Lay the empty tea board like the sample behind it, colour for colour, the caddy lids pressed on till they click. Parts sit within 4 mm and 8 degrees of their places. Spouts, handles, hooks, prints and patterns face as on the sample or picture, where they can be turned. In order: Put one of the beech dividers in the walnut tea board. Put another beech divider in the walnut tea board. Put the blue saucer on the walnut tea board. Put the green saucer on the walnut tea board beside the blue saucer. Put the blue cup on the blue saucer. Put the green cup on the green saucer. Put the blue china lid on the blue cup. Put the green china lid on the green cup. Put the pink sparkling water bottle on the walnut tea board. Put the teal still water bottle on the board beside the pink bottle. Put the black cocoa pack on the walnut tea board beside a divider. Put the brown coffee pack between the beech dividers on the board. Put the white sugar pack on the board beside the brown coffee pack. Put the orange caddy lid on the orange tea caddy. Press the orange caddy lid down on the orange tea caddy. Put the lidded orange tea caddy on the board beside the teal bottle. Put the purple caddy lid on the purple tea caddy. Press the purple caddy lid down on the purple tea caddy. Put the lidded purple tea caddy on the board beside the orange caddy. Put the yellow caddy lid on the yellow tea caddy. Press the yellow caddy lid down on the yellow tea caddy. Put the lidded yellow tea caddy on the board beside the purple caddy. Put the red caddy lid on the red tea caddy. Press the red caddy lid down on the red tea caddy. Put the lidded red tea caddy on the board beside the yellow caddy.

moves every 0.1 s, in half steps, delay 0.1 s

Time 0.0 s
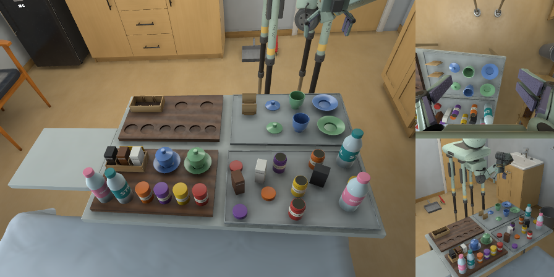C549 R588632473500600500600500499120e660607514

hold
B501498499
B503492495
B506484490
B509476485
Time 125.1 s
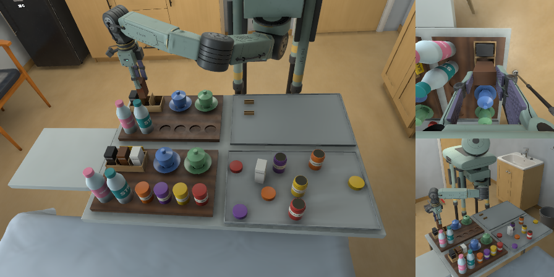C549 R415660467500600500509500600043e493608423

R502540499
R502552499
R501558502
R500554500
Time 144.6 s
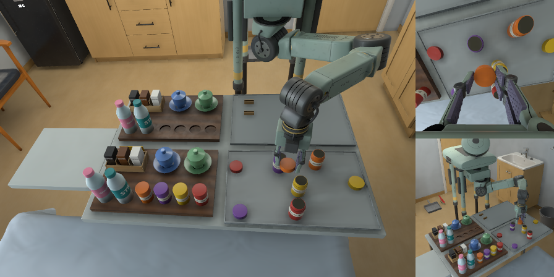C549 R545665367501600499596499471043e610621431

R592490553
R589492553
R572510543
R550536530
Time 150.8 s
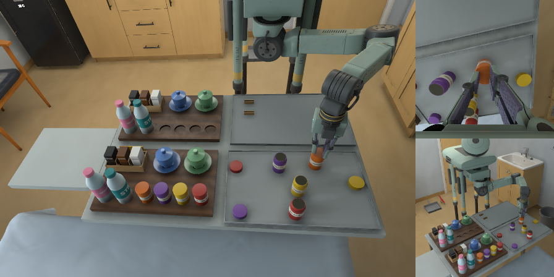C549 R569676382500600499596499471020e625630451

R502532499
R502530499
R502522499
R500512500
R500502500
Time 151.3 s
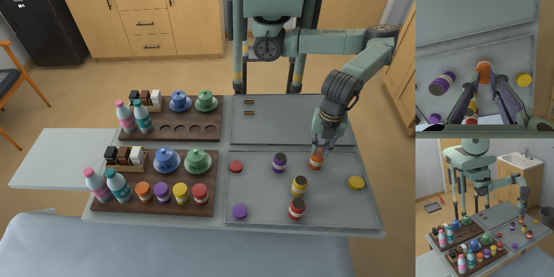C549 R569676382500600500596500470020e625630451

R500492500500500500537
hold
R500494500
hold
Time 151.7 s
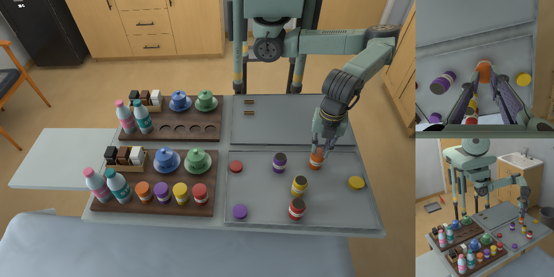C549 R569674382500600500596500471028e625630451

hold
hold
hold
hold
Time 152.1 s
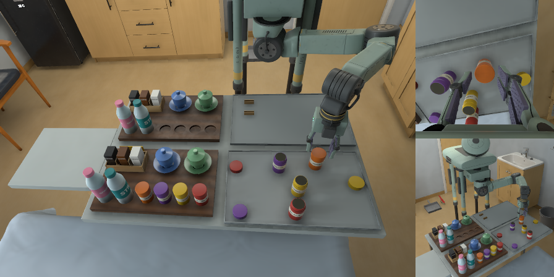C549 R569674382500600500596500471057e625629451

hold
R500506500
R502514499
R502520499
R500522500
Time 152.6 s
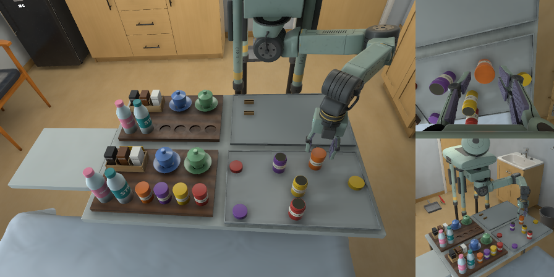C549 R570676382500600500596500471057e625631451

R498516501
hold
hold
R500500500500500500471
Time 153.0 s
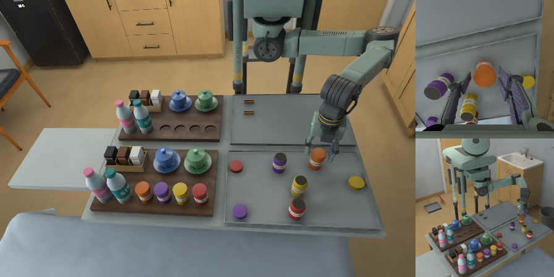C549 R569679382500600500596500471057e625632451

hold
hold
hold
hold
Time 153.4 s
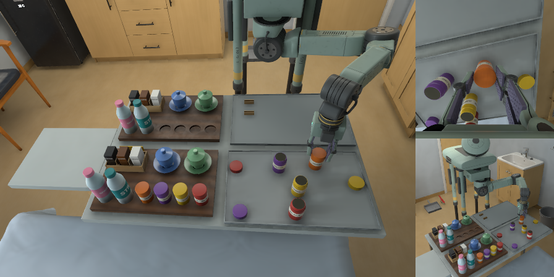C549 R569679382500600500596500471044e625632451

hold
R500498500
R500492500
R500486500
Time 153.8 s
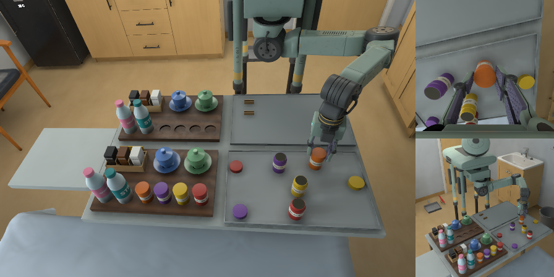C549 R569678382500600500596500471043e625631451

R500474500
R500466500
R500470500
R500480500
